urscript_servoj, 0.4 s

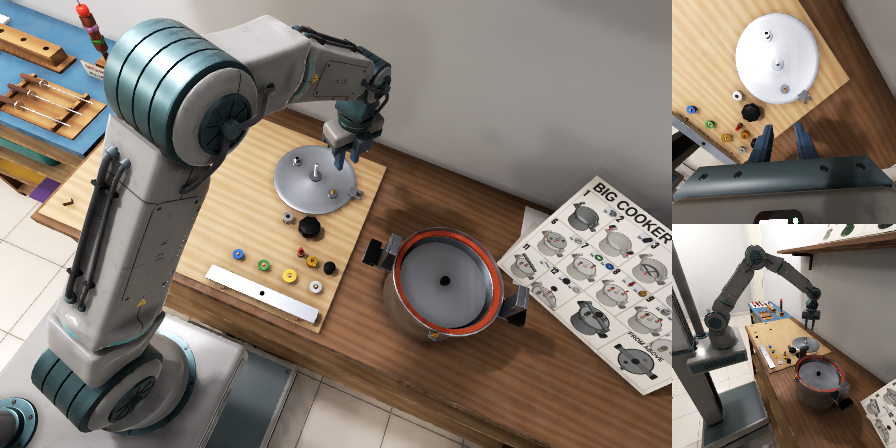R joints 15 33 -2 92 1 55 -71, 586 -160 990, 0 -1 -100, 80 -60 1, 30. Torso joints 532. Base. Camera 100 -247 1626, 46 7 -88, 36 -93 11
servoj([0.2622, 0.5765, -0.0407, 1.5982, 0.0154, 0.9625, -1.2338])
rq_move(186)
set_torso([0.532])
set_base([0.000, 0.000, 0.0000])

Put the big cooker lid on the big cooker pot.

servoj([0.2067, 0.7049, 0.0849, 1.4776, -0.0692, 0.9641, -1.4961])
